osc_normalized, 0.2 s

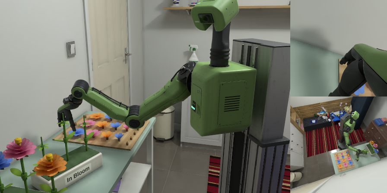R 629 -394 128, 1 5 -100, 65 -76 -3, 65, tips 15 -9 124, 15 99 126, 6 44 74, -10 40 66. Base. Camera 523 819 643, -22 -93 -30, -97 23 -1

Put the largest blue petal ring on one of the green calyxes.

[-0.071, -0.178, -0.076, 0.009, -0.001, -0.198, -0.36, 0.000, 0.000, 0.000, 0.000, 0.000, 0.000, 0.000, 0.000, 0.000, 0.000, 0.000, 0.000, 0.000, 0.000, 0.000]
